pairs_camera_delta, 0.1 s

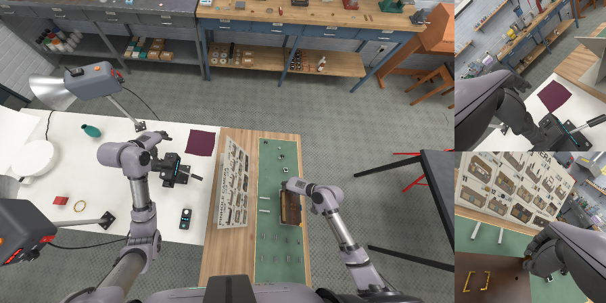R 319 205 808, 0 36 93, -84 -50 20, 7, tips 14 36 124, 21 58 126, 5 57 125, -12 41 58, -27 39 53. L -285 -9 669, 0 36 93, -29 89 -34, 96, tips 15 12 123, 26 -105 124, 5 -106 125, -16 -106 122, -40 -102 103. Base. Head -3 69. Camera 939, 0 -36 -93

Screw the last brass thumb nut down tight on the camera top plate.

R: position x=+0 y=+0 z=+0 rotation rx=+0.0 ry=+2.0 rz=+5.1 grip=-7 thumb thumb_x=+5 thumb_y=+33 thumb_z=-16 index index_x=-2 index_y=-20 index_z=-9 middle middle_x=+0 middle_y=-15 middle_z=-8 ring ring_x=+0 ring_y=+1 ring_z=-2 little little_x=+0 little_y=+1 little_z=-2 | base forward=+0 left=+0 turn_left=+0.0
